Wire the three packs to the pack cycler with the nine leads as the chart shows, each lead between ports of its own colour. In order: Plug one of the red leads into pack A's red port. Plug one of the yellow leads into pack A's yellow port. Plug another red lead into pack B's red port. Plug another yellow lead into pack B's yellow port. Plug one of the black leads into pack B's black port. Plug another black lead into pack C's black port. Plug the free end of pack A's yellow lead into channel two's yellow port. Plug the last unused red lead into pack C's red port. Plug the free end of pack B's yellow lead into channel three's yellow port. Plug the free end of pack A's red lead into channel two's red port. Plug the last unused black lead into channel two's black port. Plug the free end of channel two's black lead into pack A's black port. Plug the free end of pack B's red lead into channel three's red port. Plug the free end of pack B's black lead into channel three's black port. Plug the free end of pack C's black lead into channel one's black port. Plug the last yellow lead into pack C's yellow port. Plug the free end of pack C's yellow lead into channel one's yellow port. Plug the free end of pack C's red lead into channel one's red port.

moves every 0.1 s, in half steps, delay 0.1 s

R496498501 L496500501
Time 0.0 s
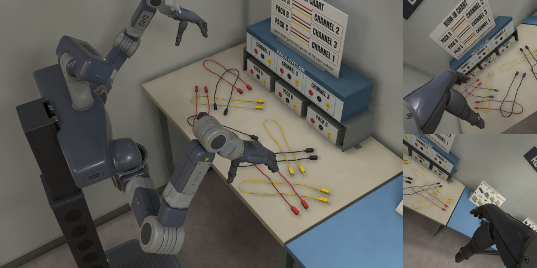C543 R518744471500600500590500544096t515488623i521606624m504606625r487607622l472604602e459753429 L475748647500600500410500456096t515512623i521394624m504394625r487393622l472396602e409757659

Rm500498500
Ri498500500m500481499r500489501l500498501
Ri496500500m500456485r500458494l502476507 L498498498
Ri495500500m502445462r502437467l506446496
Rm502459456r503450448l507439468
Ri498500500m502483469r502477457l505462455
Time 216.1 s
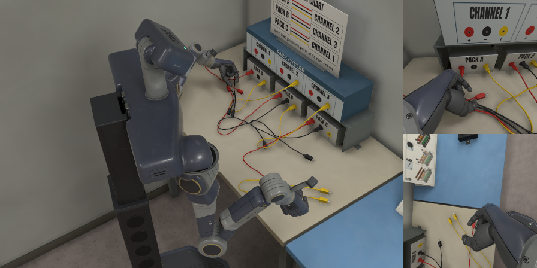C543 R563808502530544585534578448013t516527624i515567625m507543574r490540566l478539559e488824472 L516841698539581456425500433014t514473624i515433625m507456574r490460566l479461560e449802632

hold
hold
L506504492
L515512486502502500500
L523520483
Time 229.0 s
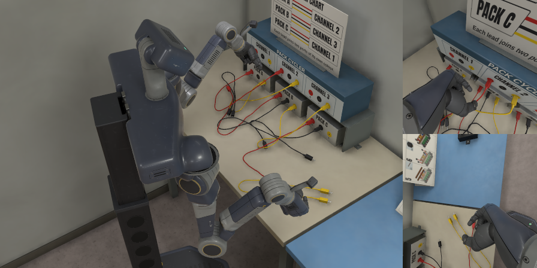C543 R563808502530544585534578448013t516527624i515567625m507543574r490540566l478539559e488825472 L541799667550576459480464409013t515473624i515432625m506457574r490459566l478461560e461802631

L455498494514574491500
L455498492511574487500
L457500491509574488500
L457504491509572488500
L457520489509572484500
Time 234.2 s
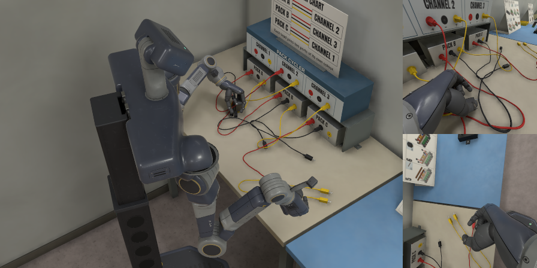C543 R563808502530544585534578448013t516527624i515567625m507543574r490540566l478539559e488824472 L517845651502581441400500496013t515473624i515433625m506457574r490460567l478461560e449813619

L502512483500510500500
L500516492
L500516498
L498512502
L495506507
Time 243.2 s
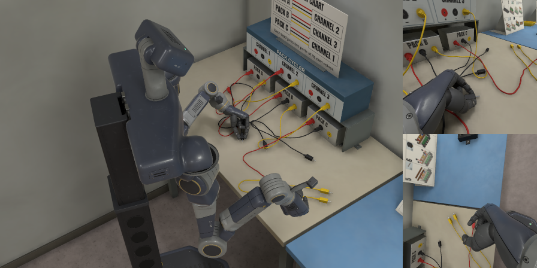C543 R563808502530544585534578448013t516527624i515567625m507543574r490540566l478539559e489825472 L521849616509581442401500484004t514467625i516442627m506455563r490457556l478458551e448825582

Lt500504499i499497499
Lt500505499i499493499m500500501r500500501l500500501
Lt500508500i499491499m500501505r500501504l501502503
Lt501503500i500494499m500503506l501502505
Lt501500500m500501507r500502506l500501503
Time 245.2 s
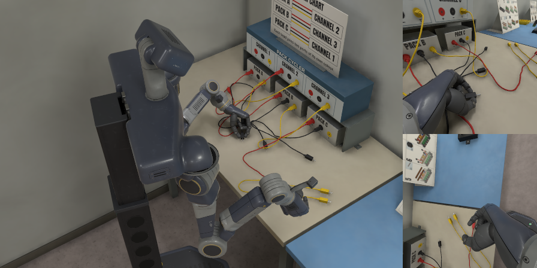C543 R563808502530544585534578448013t516527624i515567625m507543574r490540566l478539559e489825472 L521850617506581442401500489005t516467623i516438624m507457571r490460564l479461558e448825586

Lt498509502m499500502r500500502l500500502
Ll500500501
Li499496500
L500502500500506500500
L501500504500520500500
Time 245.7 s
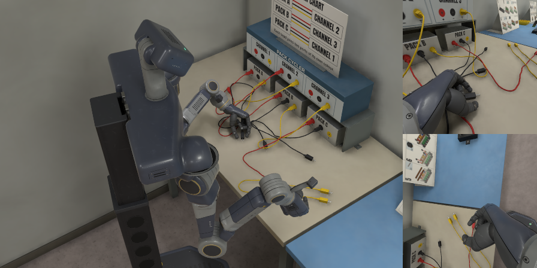C543 R563808502530544585534578448013t516527624i515567625m507543574r490540566l478539559e489825472 L521850617506581442400500491016t516475625i515432626m506457574r490460566l479461560e448824587

L501500506500526500500t498502500
L502500508500518500500t497500500i500499500
L500502508t497499499
Lt497498499i500501500
Lt497498499
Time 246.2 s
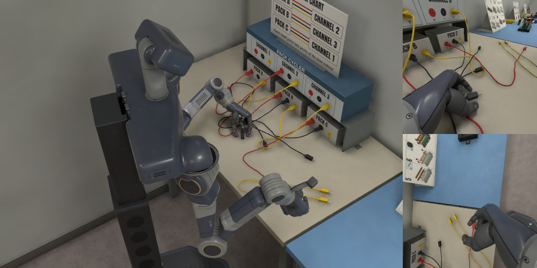C543 R563808502530544585534578448013t516527624i515567625m507543574r490540566l478539559e489825472 L521850619498581441400500504017t516476625i515431626m506457574r490460566l479461560e448823595

hold
Lt497498500
Lt497497500i499502500
Li500502499
Lt497497499i500502499
Lt497497499
Lt499493499i500504500
Lt499495500i500503501
L499500496i500503500
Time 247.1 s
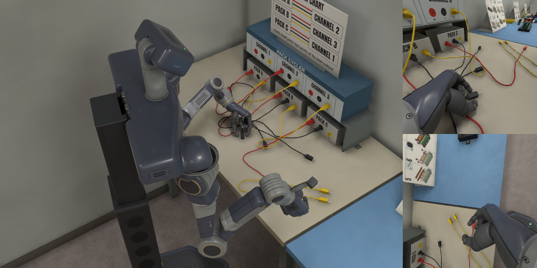C543 R563808502530544585534578448013t516527624i515567625m507543574r490540566l478539559e489825472 L521850619498581442400500504010t516471624i515435625m506457574r490460566l479461560e448823595

L497500497t499496500i500505500
Lt499496500i500506500
Lt499496500
L500498498t500495500i501506500
L499490496t500494498i501507498e495498503
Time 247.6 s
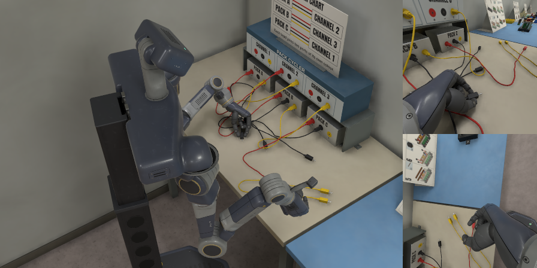C543 R563808502530544585534578448013t516527624i515567625m507543574r490540566l478539559e489825472 L521850619498581442400500504004t516467625i516440626m506457574r490460566l479461560e448823594

L500474498500498500500t501486495i503514494m500500497r500500497l500500498e493498506
L500452502500492502500t501485494i502515493l501500497
L503432505499484504500t501490497i501509497m501500497r500500497
L511410512497470507500m501500497r500500497l501499497
L517392519496460509500m500500497r500500497
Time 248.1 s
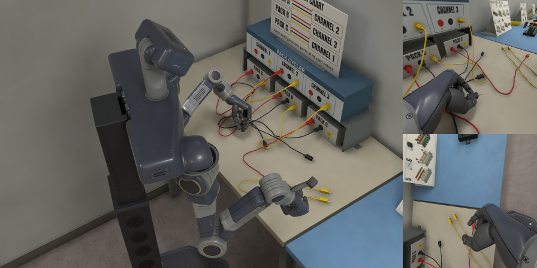C543 R563808502530544585534578448013t516527624i515567625m507543574r490540566l478539559e489825472 L522837620502581441400497494002t515466624i516442625m506456571r490460563l479461557e448823596

L519386520494454512500t501489497i502511496m500500497r500500497l500500498
L519386520492450512500t501486496i502513495m500500497r500500497l500500498e507480556
L519388520490450510500t502484495i503516494m500500497l500500498
L522400524490448510500t502481493i503517493m500500497r500499497l500499498
L527430529488440511500t503480492i504519492m500500497l500499498
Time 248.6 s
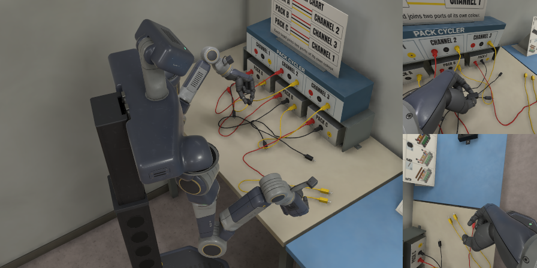C543 R563808502530544585534578448013t516527624i515567625m507543574r490540566l478539559e488824472 L528806626520579442414486451002t515466624i516442625m507456566r490460559l479460553e450818609

L535462535486432511500t503478492i504521491
L539484538484428510500t503479492m500499498r499499499l500499499
L540496542481424508500e526488517
L542500542481424508500t504479492r499498499
L542502540481424506500
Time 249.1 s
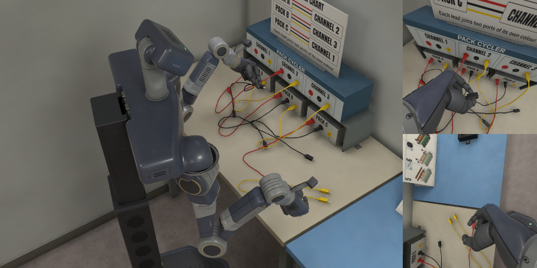C543 R563808502530544585534578448013t516527624i515567625m507543574r490540566l478539559e488825472 L540799637548574453464468412001t515465624i516442625m507455563r490459556l478459551e457813618

L541510538481424504500
L539520538480424503500
L539530536479424499500e541490499
L538534532481430498500
L537528528487448497500
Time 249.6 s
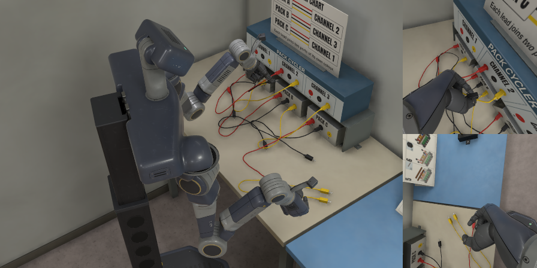C543 R563808502530544585534578448013t516527624i515567625m507543574r490540566l478539559e489825472 L553804649570569482529450418001t515465624i516442625m507455563r490457556l478458551e469810620

L534518525493468497500
L530510522498484498500t504482493i503518492
L524504517t504481493i503519492
L514500509500500500500t503488496i502513495
L507498503t502491497i501509497
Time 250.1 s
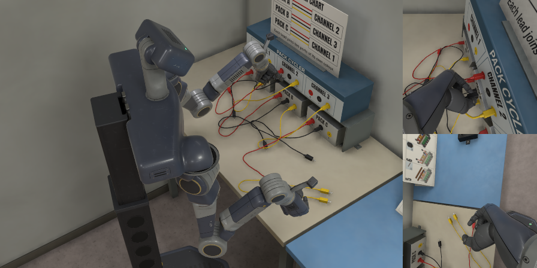C543 R563808502530544585534578448013t516527624i515567625m507543574r490540566l478539559e489825472 L562808656573568494544446429002t516465624i516442625m507455563r490457556l478458551e477806620

L500498500
hold
hold
hold
hold
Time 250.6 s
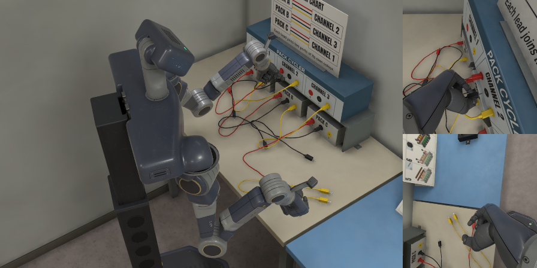C543 R563808502530544585534578448013t516527624i515567625m507543574r490540566l478539559e488825472 L562808656573568494544446429002t517466624i516442625m507455563r490457556l478458551e478806621

hold
hold
hold
hold
hold
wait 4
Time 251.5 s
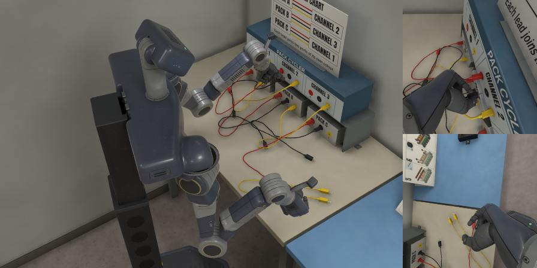C543 R563808502530544585534578448013t516527624i515567625m507543574r490540566l478539559e489825472 L562808656573568494544446429002t517466624i516442625m507455563r490457556l478458551e478806621

hold
hold
Lt500491498
hold
hold
hold
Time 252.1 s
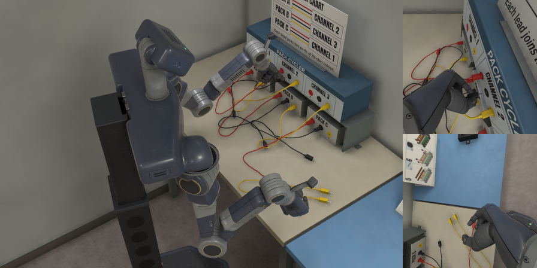C543 R563808502530544585534578448013t516527624i515567625m507543574r490540566l478539559e489825472 L562808656573568494544446429003t516466624i516442625m507455563r490457556l478458551e478806621

hold
hold
hold
hold
hold
hold
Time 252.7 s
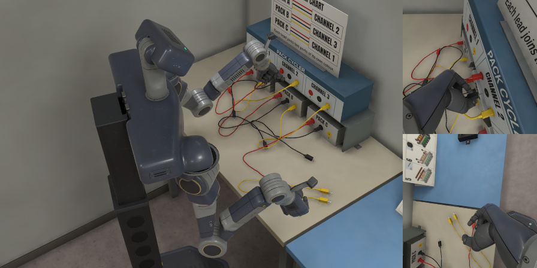C543 R563808502530544585534578448013t516527624i515567625m507543574r490540566l478539559e489825472 L562808656573568494544446429003t516466624i516442625m507455563r490457556l478458551e478806621

hold
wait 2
L504498501498502502500
L512500506495504505500
L513500505497502505500
L511498504
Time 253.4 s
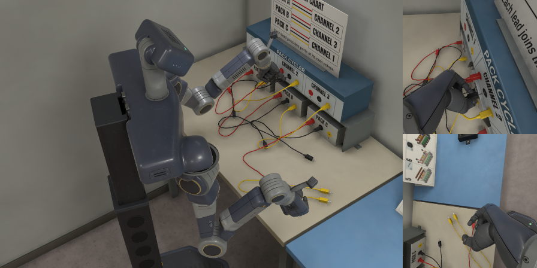C543 R563808502530544585534578448013t516527624i515567625m507543574r490540566l478539559e489825472 L565809657571570491545446429003t516466624i516442625m507455563r490457556l478458551e480804622

L507498505
L506498507
hold
L502498500t503491497
Lt503488496i502512496
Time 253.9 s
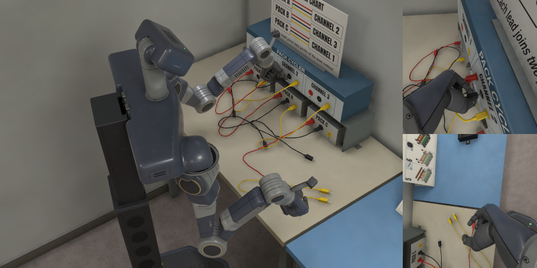C543 R563808502530544585535578448013t516527624i515567625m507543574r490540566l478539559e488825472 L566809659571570492545446429003t515466624i516442625m507455563r490457556l478458551e481803622

Lt503489496i502511496
Lt503487496i502513495
Lt503485495i503515494
Lt503483494i503517493
Lt503481493i503519492
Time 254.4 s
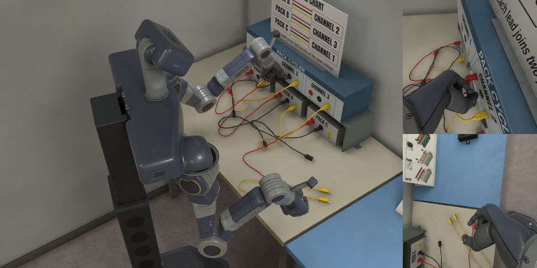C543 R563808502530544585534578448013t516527624i515567625m507543574r490540566l478539559e489825472 L566809659571570492545446429002t516465624i516442625m507455563r490457556l478458551e481802622

L500498500500498500500t504475490i504525489
L505496497500490502500t505466483i507533482
L509494496498480502500t506465482i508534481
L514494497498476502500t506465482i507535480e523482503
L515496501498478502500
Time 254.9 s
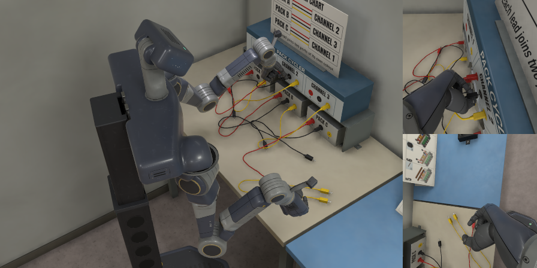C543 R563808502530544585535578448013t516527624i515567625m507543574r490540566l478539559e489825472 L567808658571571498553446435000t515464623i516442625m507455563r490457556l478458551e484801622

L513496503499480504500
L513496503500482502500
L513496505502488500500t509466483i508537479
L514494507502496500500
L513494505
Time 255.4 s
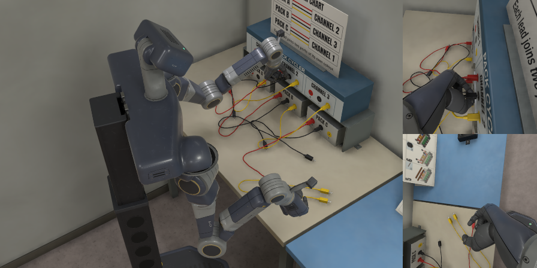C543 R563808502530544585535578448013t516527624i515567625m507543574r490540566l478539559e489825472 L568808659567573508564447444000t511462623i516441626m507455563r490457556l478458551e488798622

L515496503t512468483
L515500503
L513502505
hold
L510498506t513468484i508537479
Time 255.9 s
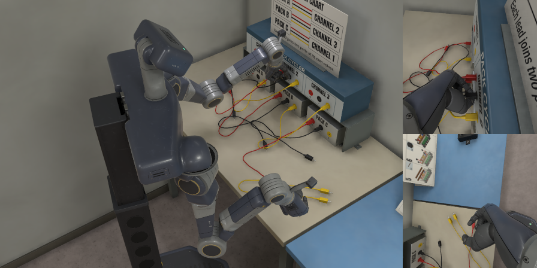C543 R563808502530544585535578448013t516527624i515567625m507543574r490540566l478539559e489824472 L570808660567573508564448444000t511462623i516440626m507455563r490457556l478458551e489797622

L510496506
L512494506
L513494505
L515496503
L515498503t508468483i508538478
L515500505
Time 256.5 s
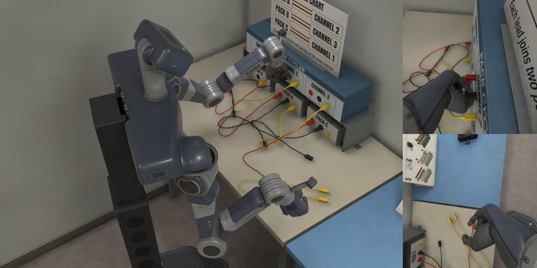C543 R563808502530543585535578448013t516527624i515567625m507543574r490540566l478539559e489824472 L570808660567574508564448444000t511461622i515440626m507455563r490457556l478458551e490796622

L507500503501510496500
L497500497501518494500
L490500494501518496500
L488498491501514496500
L490498490502508498500
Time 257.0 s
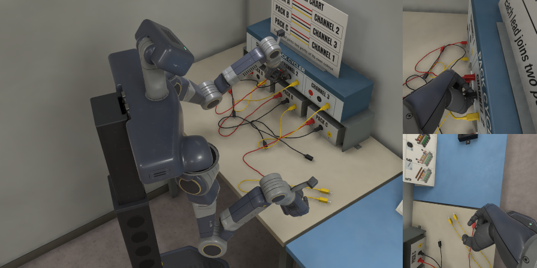C543 R564808502530544585534578448013t516527624i515567625m507543574r490540566l478539559e489824472 L569808660570572502557446438000t511461623i516440626m507455563r490457556l478458551e487799623

hold
L492496492500502500500
hold
hold
L497496497500500500500
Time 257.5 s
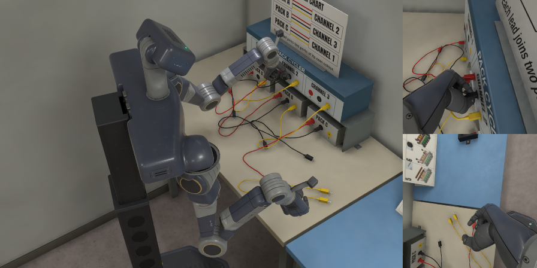C543 R563808502530544585534578448013t516527624i515567625m507543574r490540566l478539559e488825472 L569808659571571500554446436000t514462623i516440626m507455563r490457556l478458551e485800622

hold
hold
hold
L498498498
hold
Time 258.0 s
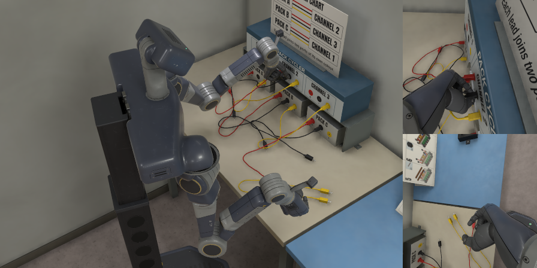C543 R563808502530544585534578448013t516527624i515567625m507543574r490540566l478539559e488825472 L569808659571571500554446436000t513462623i516440626m507455563r490457556l478458551e485800622

hold
hold
L498498498
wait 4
L497498497t503481492i504523490
L492498492t500498499i500502499
L490498490t500501500i501499500
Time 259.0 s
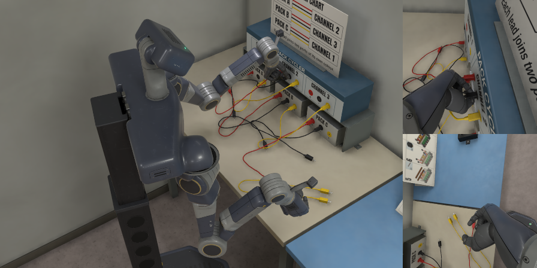C543 R563808502530544585534578448013t516527624i515567625m507543574r490540566l478539559e488825472 L569808660571571500554446436000t512462623i515440626m507455563r490457556l478458551e486800622

Lt500502500i501497500
Lt499503500i500497500
Lt500507500i499494499m500500502r500501502l500501501
Lt501507501m500501505r500501504
Lt502506501i500498500m500501504l501502505
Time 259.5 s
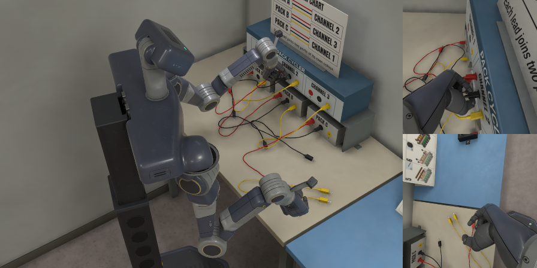C543 R563808502530544585534578448013t516527624i515567625m507543574r490540566l478539559e488825472 L568808658571571500554446436009t513468623i516434625m507455564r490458557l478459552e485800622

Lm500501507r500501506l501501504
Li500501500m500500506
Lr500501505l500500502
Lr500500502
L494494499m499500502r500500502l500500502
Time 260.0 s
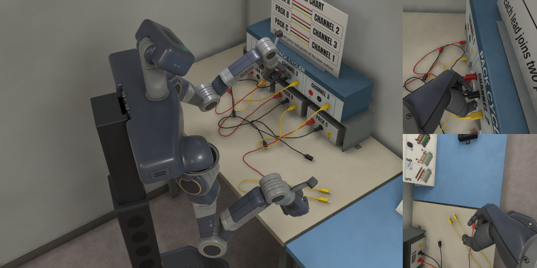C543 R563808502530544585534578448013t516527624i515567625m507543574r490540566l478539559e488825472 L568808659571571500554446436013t514473624i516433625m507456572r490460564l478460556e485800622

L489488498
L481482498500502500500l501500502
L471472498
L463470498502512502500
L459474501507532503500
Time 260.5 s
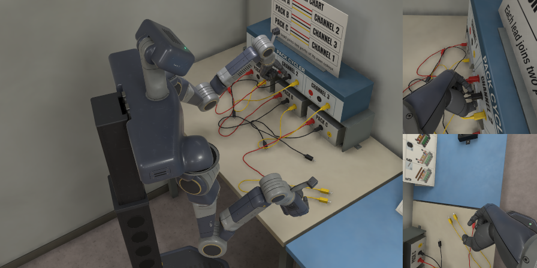C543 R563808502530544585534578448013t516527624i515567625m507543574r490540566l478539559e488825472 L564804659571571500554446435013t514473624i515433625m506457574r490460566l479461559e484801623

L456482504513550503500
L452486507517562502500e442514515
L450488505518570500500e436514515
L448490506518572498500
L446492504519574496500
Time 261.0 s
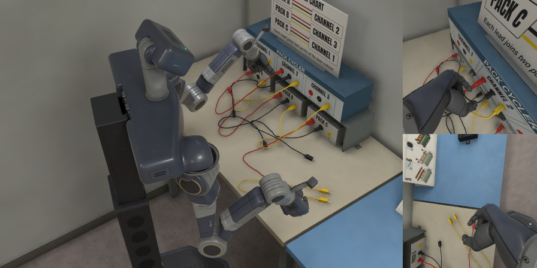C543 R563808502530544585535578448013t516527624i515567625m507543574r490540566l478539559e488825472 L552800659563574476517457411013t514473624i515433625m506457574r490460566l479461559e470804626

L440496506519574496500
L437498504519572494500
L437498504516572490500
L437500504516574488500e459494509
L437504504516574488500
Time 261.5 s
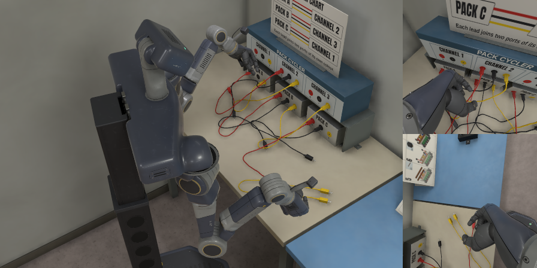C543 R563808502530544585534578448013t516527624i515567625m507543574r490540566l478539559e489825472 L535799660542577452452474416013t514473624i515433625m506457574r490460566l479461559e456807627

L439522502513572487500
L445552502511570485500
L449578501511566485500
L451594501509564484500
L457594500507554486500
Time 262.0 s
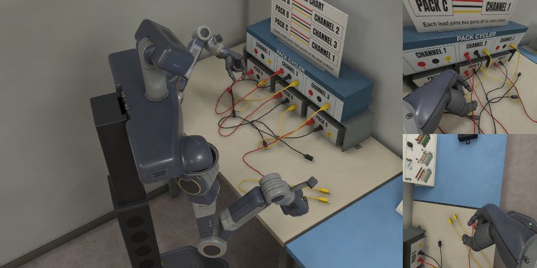C543 R563808502530544585534578448013t516527624i515567625m507543574r490540566l478539559e488825472 L518810661516580442407491463013t514473624i515433625m506457574r490460566l479461559e449806627

L469578499506538490500
L483556498503522495500
L493530497
L498510498
L500502498
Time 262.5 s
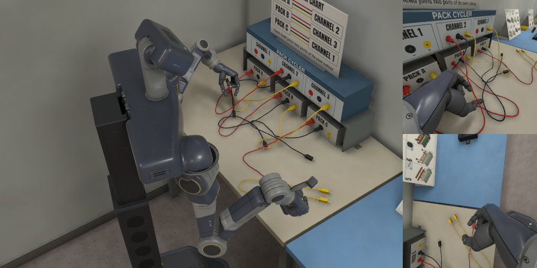C543 R563808502530544585534578448013t516527624i515567625m507543574r490540566l478539559e489825472 L511829661504581441400500493013t514473624i515433625m506457574r490460566l479461559e449807627

hold
hold
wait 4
L497496497
hold
hold
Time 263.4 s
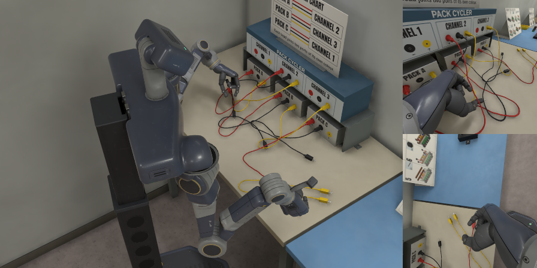C543 R563808502530544585534578448013t516527624i515567625m507543574r490540566l478539559e488825472 L511829661504581441400500493013t514473624i515433625m506457574r490460566l479461559e449807627

hold
L506506480500504500500
L512514462500510500500e499512486
L515520449500512500500e499516480
L517524447502512498500e502518475
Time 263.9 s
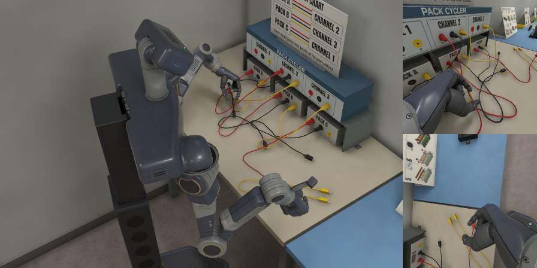C543 R563808502530544585534578448013t516527624i515567625m507543574r490540566l478539559e489825472 L513831656501581441400500498013t514473624i515433625m506457574r490460566l479461559e449808625

L513534458502510498500
L507540476500506500500
L502544489
L500546500
L499538506
